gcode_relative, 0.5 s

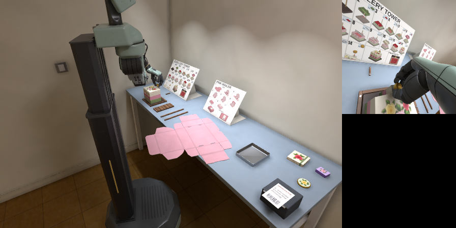R 236 664 150, 2 -4 -100, 96 -27 3, 16, tips 19 37 149, 31 72 149, 8 73 150, -14 51 68. Base. Camera 138 -1033 824, 10 86 -50, 99 -15 -5

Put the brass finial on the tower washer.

G91 G1 X-0.6 Y-0.2 Z0.1 A0.1 B0.1 C13.0 S22.6
M100 (thumb) -0.4 -9.7 1.2
M100 (index) 1.3 6.0 1.2
M100 (middle) -0.3 7.3 1.5
